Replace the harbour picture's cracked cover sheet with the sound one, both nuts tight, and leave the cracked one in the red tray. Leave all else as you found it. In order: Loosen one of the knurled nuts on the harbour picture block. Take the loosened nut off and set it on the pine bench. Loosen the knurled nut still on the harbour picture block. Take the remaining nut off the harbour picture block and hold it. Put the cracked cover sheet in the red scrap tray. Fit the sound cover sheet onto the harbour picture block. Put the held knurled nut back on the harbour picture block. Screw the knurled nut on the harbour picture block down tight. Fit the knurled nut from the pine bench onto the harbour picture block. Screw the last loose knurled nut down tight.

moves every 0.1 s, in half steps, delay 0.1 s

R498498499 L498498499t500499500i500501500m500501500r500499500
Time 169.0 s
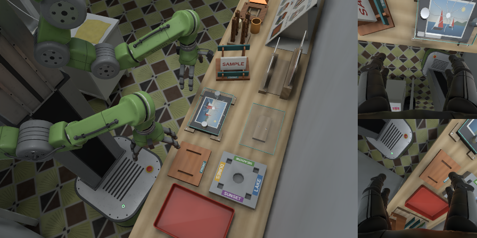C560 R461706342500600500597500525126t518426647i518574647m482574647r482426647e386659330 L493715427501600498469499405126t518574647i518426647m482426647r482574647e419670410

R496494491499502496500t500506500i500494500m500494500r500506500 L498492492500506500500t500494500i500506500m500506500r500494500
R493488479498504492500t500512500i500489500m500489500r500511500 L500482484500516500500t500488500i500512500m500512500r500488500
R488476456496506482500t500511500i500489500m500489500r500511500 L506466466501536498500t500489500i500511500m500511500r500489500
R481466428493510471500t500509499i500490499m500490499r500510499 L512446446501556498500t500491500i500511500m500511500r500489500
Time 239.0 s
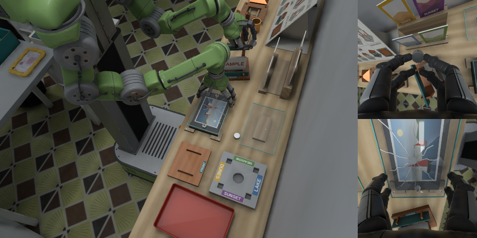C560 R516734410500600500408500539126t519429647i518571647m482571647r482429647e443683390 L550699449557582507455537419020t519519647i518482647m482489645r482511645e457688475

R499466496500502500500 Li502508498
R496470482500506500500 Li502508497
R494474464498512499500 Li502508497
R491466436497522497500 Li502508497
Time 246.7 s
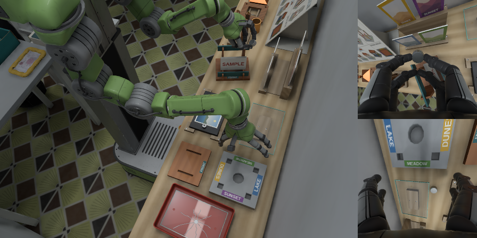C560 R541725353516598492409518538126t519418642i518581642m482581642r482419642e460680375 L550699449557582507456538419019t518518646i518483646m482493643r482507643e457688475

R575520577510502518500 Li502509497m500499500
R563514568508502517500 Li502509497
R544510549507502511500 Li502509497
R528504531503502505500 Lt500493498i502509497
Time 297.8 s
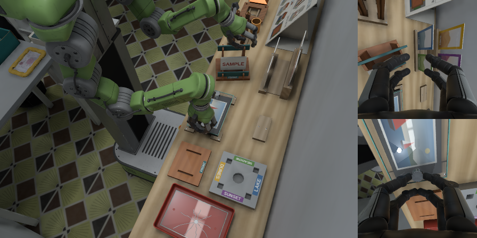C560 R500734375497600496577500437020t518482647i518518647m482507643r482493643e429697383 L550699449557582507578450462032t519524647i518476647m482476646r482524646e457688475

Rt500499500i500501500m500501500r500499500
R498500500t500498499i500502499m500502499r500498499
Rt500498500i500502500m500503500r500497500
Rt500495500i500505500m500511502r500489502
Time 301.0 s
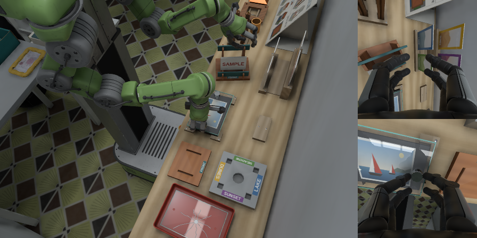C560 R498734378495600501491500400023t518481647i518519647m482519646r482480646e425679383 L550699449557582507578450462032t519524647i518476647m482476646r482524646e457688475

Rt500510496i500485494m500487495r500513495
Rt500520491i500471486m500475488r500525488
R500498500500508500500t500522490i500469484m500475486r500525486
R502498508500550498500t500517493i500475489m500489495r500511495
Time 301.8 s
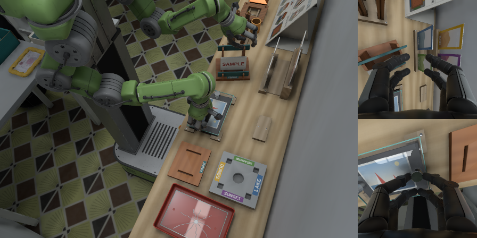C560 R500734381497600504425500434020t518482646i518517646m482508643r482492643e425679383 L550699449557582507578449462032t519524647i518476647m482476646r482524646e457689475

R514498507500622500500t500512495i500483493m500496498r500505498
R515498505500622500500t500514494i500481492m500494497r500506497
R516498500500622500500t500515494i500480492m500493497r500507497
R516498496500622500500m500494497r500506497
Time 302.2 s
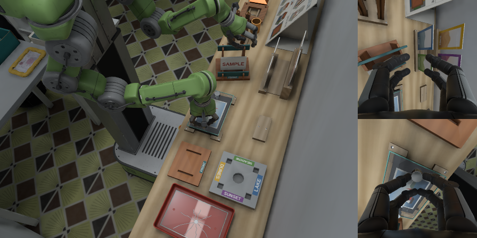C560 R503734382501600505401500517019t518482646i518517646m482506642r482494642e427684383 L550699449557582507578450462032t519524647i518476647m482476646r482524646e457689475

R515498493500622500500
R512498489500622500500
R509498486500624500500
R505498485500622500500
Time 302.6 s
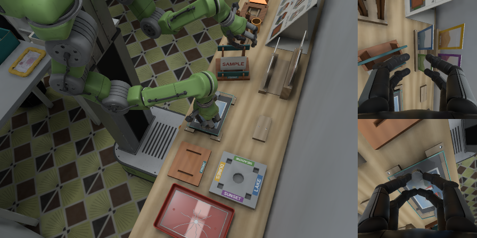C560 R507734380505600503452500587019t518482646i518517646m482506642r482494642e428689383 L550699449557582507578450462032t519524647i518476647m482476646r482524646e457689475

R502498483500622500500t501513495i500480492m500495498r500505498
R498498482500622500500
R494498481500622502500
R490498484500622502500
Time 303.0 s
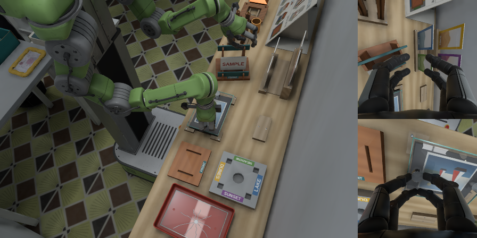C560 R507734376505600498537500593019t518483646i518518646m482506642r482494642e429692383 L550699449557582507578450462032t519524647i518476647m482476646r482524646e457689475

R487498487500622500500t500512495i500481492m500496498r500504498
R483498490500622500500
R482498492500622500500
R481498496500622500500t500512496i500482493m500497499r500503499
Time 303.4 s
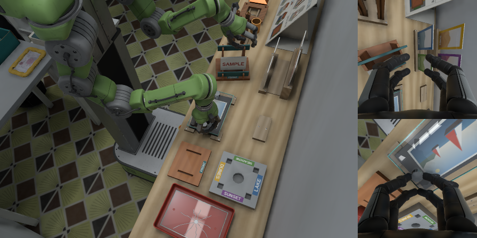C560 R504734374502600495596499529019t518482646i518518646m482506642r482494642e429694383 L550699449557582507578450462032t519524647i518476647m482476646r482524646e457689475

R480498501500622500500
R481498505500622502500
R483498506500614502500t500509497i500486495m500498499r500502499
R489498505500574500500t500503499i500495499m500499500r500501500
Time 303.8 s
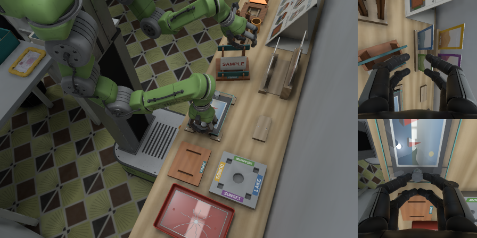C560 R500734374497600496584500446019t518482647i518518647m482507642r482493642e429696383 L550699449557582507578450462032t519524647i518476647m482476646r482524646e457689475

R495498503500532500500t500499500i500501500m500501500r500499500
Rt500499500m500501500r500499500
Rt500498500i500501500m500502500r500498500
Rt500498500i500502500m500503500r500497500
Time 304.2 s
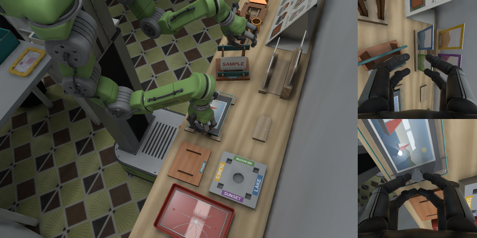C560 R500734375496600496575500434024t518480647i518520647m482508643r482492642e429696383 L550699449557582507578450462032t519524647i518476647m482476646r482524646e457689475

Rt500495499i500505499m500508501r500492501
Rt500496500m500511503r500489503
Rt500498500i500503500m500511503r500489503
R500500498500482500500m500508502r500492502
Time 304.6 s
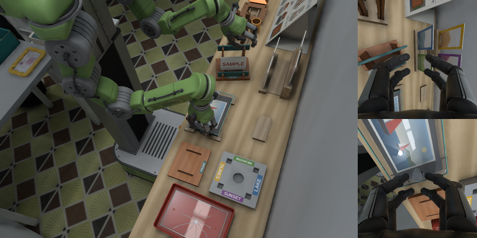C560 R500734375496600496576500434032t518476647i518524646m482518645r482482645e429696383 L550699449557582507578450462032t519524647i518476647m482476646r482524646e457689475

R505500495500436498500m500505501r500495501
R511498493500396498500m500503501r500497501
R516498496500380500500m500502501
R516498500500378500500
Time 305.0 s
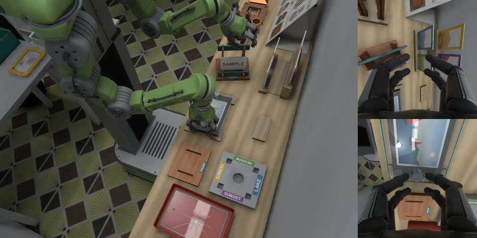C560 R502734374500600495600500492033t518476647i518524647m482523646r482477646e429695383 L550699449557582507578450462032t519524647i518476647m482476646r482524646e457689475

R517498504500378500500
R514500507500378500500
R511500512500378500500
R509498514500378498500
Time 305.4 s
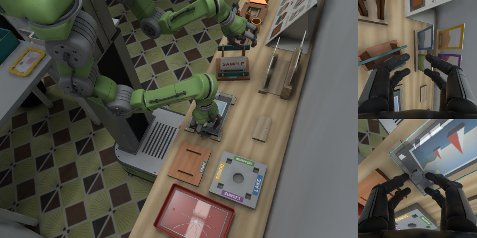C560 R506734375503600496569500572033t518476647i518524647m482524647r482477646e430693383 L550699449557582507578450462032t519524647i518476647m482476646r482524646e457689475

R507498515500378498500
R502500518500378500500
R498498519500378500500
R494498518500378500500
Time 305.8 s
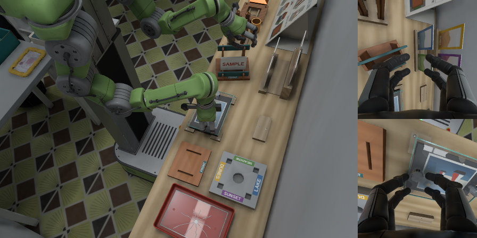C560 R507734379505600501487500599033t518476647i518524647m482524647r482477646e429691383 L550699449557582507578450462032t519524647i518476647m482476646r482524646e457689475

R491498516500378500500
R487500515500378500500
R484500512500378500500
R481498508502376500500
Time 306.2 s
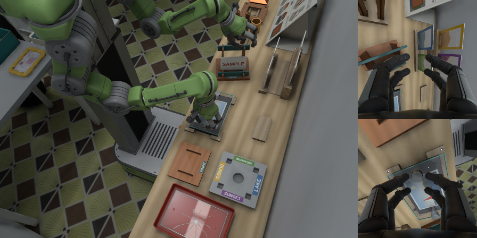C560 R505734382503600504415500552033t518476647i518524647m482524647r482477646e428688383 L550699449557582507578450462032t519524647i518476647m482476646r482524646e457689475

R481498505502376500500
R480500501500378498500
R481500498500378498500
R482498494500378500500
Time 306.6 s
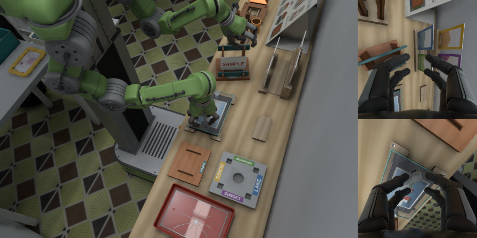C560 R501734382499600505406500466033t518476647i518524647m482524647r482477646e426684383 L550699449557582507578450462032t519524647i518476647m482476646r482524646e457689475

R483498490500378500500
R487498487500378500500t500505500i500495500m500496500r500504500
R491500486500378500500m500495500
R493500487500396500500t500505500i500494500m500495500r500504500
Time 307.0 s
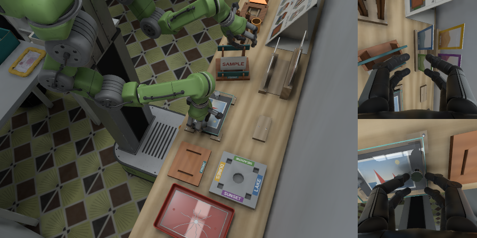C560 R498734379495600502467500406026t518480647i518521647m482521647r482479646e425679383 L550699449557582507578449462032t519524647i518476647m482476646r482524646e457689475

R496500491500440498500t500504500i500495500m500495500r500504500
Rt500506498i500492497m500493498r500507498
Rt500516493i500478490m500479491r500521491
Rt500524488i500468482m500470483r500530484
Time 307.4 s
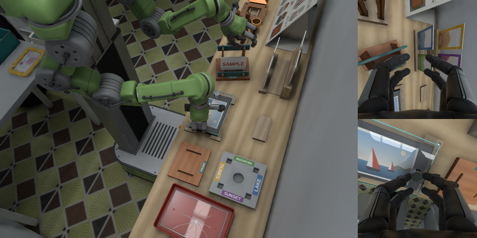C560 R498734378495600501493500400019t518482646i518517646m482510644r482489644e424678383 L550699449557582507578449462032t519524647i518476647m482476646r482524646e457689475

R499498502500518500500t500519491i500473487m500481490r500519491
R500496510500562500500t500518493i500475489m500488495r500512495
R503496514500598500500t501514495i500481493m500494498r500506498
R507496515500614500500
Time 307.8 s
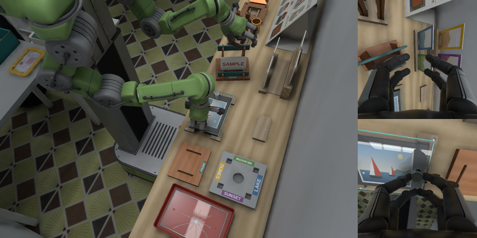C560 R499734380495600503456500410018t518483646i518517646m482506642r482494642e425680383 L550699449557582507578450462032t519524647i518476647m482476646r482524646e458689475

R509496512500616500500t501513495i500483494m500495498r500505498
R512496509500616500500t500511496i500485495m500497499r500502499
R514498507500616500500t500506498i500493498m500504502r500496502
R515498503500618500500t500505499i500495499m500506503r500494503
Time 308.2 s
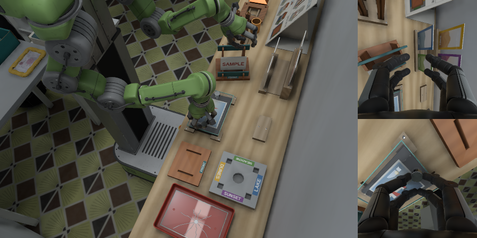C560 R501734382499600505404500473019t518482647i518517647m482507643r482493643e426685383 L550699449557582507578450462032t519524647i518476647m482476646r482524646e457689475

R516498498500618500500
R516498496500616500500i500495498r500496501
R513498493500616500500t500504498i500496498m500503500r500497500
R510498490500616500500r500497501
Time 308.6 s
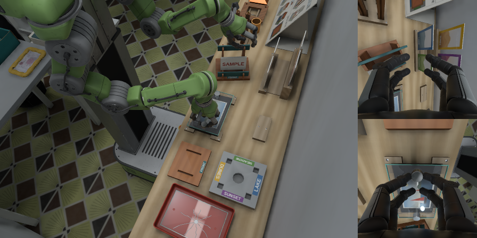C560 R505734382503600505416500555021t518482647i518518647m482512645r482487645e428689383 L550699449557582507578450462032t519524647i518476647m482476646r482524646e457689475

R509498488500616500500i500496499
R507498486500616500500t500506498i500492498m500498500r500502500
R502498483500616500500t500510497i500487496m500492498r500508497
R498498484500618500500t500513495i500481492m500487495r500513494
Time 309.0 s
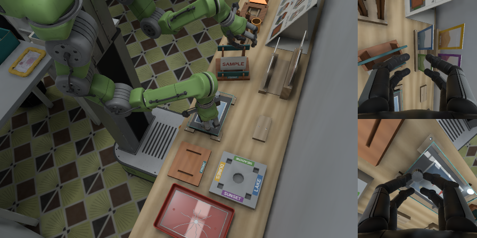C560 R507734379506600501486500599020t518482647i518518647m482511645r482488645e429692383 L550699449557582507578450462032t519524647i518476647m482476646r482524646e457689475

R494498483500616500500t500512495i500483493m500491496r500509496
R492498483500616500500t501508497i500487496m500500499r500501500
R489498486500616502500t501506498i500490497m500503501r500497502
R487498489500616502500t501505499i500492498m500504502r500496502
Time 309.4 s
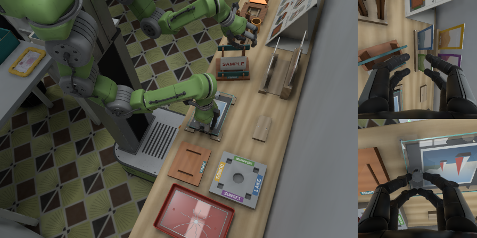C560 R506734375504600497565500576020t518483647i518519647m482507643r482492643e430695383 L550699449557582507578450462032t519524647i518476647m482476646r482524646e457689475

R484498491500616500500i500493498m500504502r500495502
R482498494500618500500t500504499i500494498m500505502r500495501
R483500496500618500500t500504498i500495498m500504501r500496501
R482500500500616500500t500503499m500504501r500497501
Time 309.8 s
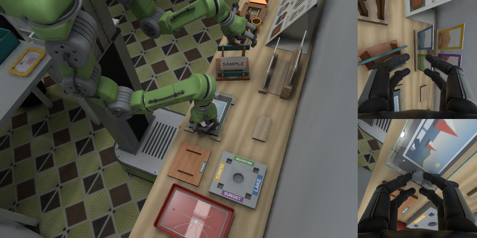C560 R503734374501600495600500502021t518482647i518519647m482512645r482487645e430697383 L550699449557582507578450462032t519524647i518476647m482476646r482524646e457689475

R484498504500602500500i500496499
R489498505500570500500t501506498i500492497m500498499r500502499
R493500504500538500500t501508497i500489496m500494498r500506498
hold
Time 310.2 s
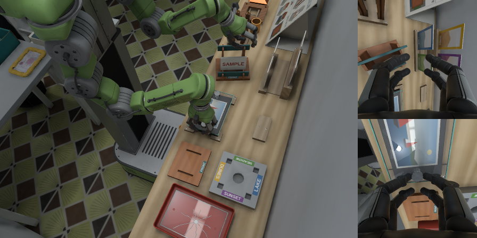C560 R500734374498600495586499450020t518482647i518518647m482512645r482488645e429698383 L550699449557582507578450462032t519524647i518476647m482476646r482524646e457689475

R498498500t500508497i500489497m500496499
Ri500490497
Rt500507497i500491497m500501500r500499500
R498498500500508500500t500505498i500493498m500503501r500497501
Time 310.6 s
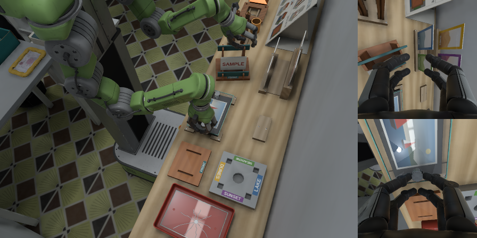C560 R500734374498600495586500449020t518483647i518518647m482508644r482491644e429698383 L550699449557582507578450462032t519524647i518476647m482476646r482524646e457689475

R497498503500524500500t500504499i500494499m500504502r500496502
R495500503500532500500t500503499i500496499m500502501r500498501
R494500501500522500500t500501500i500499500m500498499r500502499
R496498501500510500500t501500500i500501500m500498499r500502499
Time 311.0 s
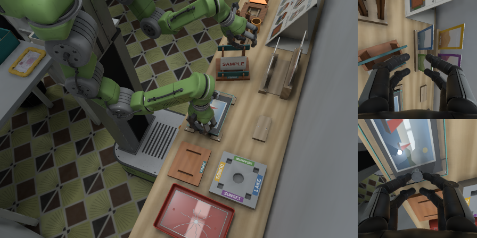C560 R500734375497600496576500435021t518482647i518519647m482511645r482488645e429698383 L550699449557582507578450462032t519524647i518476647m482476646r482524646e457689475

Rt500499500i500502500m500500499r500500499
Rt500498500i500502500m500502500r500498500
R498500500t500498499i500502499m500503500r500497500
Rt500495499i500505499m500509501r500491501
Rt500496500i500503500m500510502r500490502
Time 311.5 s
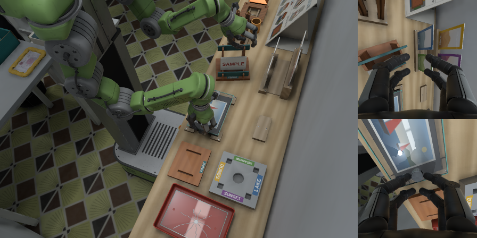C560 R500734375497600496575500434026t518479647i518521647m482512644r482487644e429698383 L550699449557582507578450462032t519524647i518476647m482476646r482524646e457689475

Ri500502500m500509502r500491502
R498496500m500506501
R498488500
R498474500
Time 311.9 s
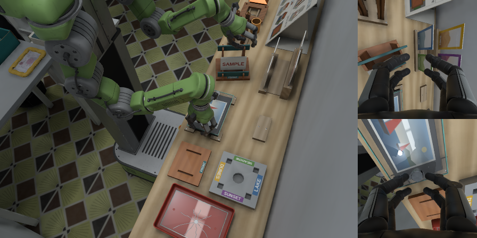C560 R500734375497600496575500434033t518476647i518524647m482522646r482478646e429697383 L550699449557582507578450462032t519524647i518476647m482476646r482524646e457689475

R498454500
R499432496500500498500m500501501r500499500
R501412485496498493500
R505402468491494486500t500496500i500504500m500505500r500495500
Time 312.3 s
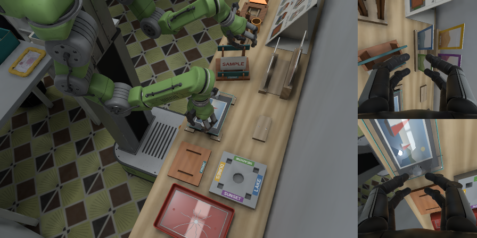C560 R500723374498600496575499434033t518476647i518524647m482524647r482477646e429685383 L550699449557582507578450462032t519524647i518476647m482476646r482524646e457689475

R511406448484490477500t500491500i500510500m500510500r500490500
R515422431479488470500t500487500i500513500m500513500r500486500e484492500
R517444414471486464500e477520499
R520462407468486460500i500506500r500494500
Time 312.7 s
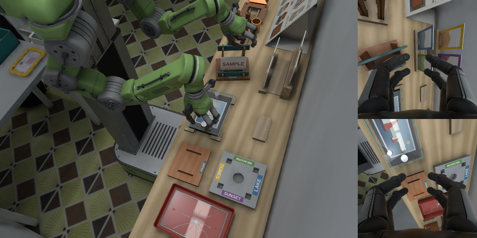C560 R503705362517597484578477441053t518465647i518534647m482534647r482466646e426683382 L550699449557582507578450462032t519524647i518476647m482476646r482524646e458689475

R518476410469488462500
R517480424472490467500e471532507 Le491482504
R511488448479492478500
R506492472487496487500
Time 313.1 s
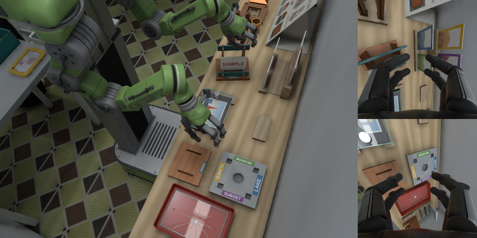C560 R507700344541585468573448456060t518462647i518538647m482537647r482462646e421690383 L550699449557582507578450462032t519524647i518476647m482476646r482524646e457688475

R502498489494498493500
R500500498497500497500
hold
R498500500
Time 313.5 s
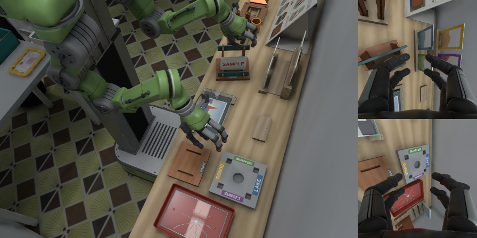C560 R508699341545582465571443459060t518462647i518538647m482537647r482462646e420691384 L550699449557582507578450462032t519524647i518476647m482476646r482524646e457688475

hold
hold
R498500500
hold
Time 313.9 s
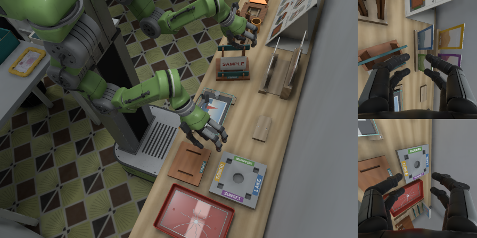C560 R508699341545582465571443459060t518462647i518538647m482537647r482462646e420691384 L550699449557582507578449462032t519524647i518476647m482476646r482524646e457688475

hold
hold
hold
hold
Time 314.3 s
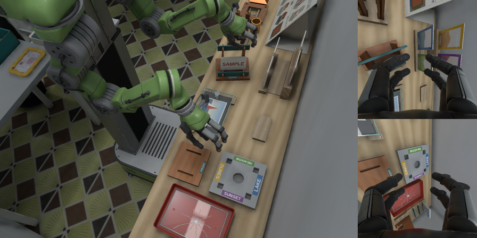C560 R508699341545582465571443459060t518462647i518538647m482537647r482462646e419691384 L550699449557582507578450462032t519524647i518476647m482476646r482524646e457688475

done
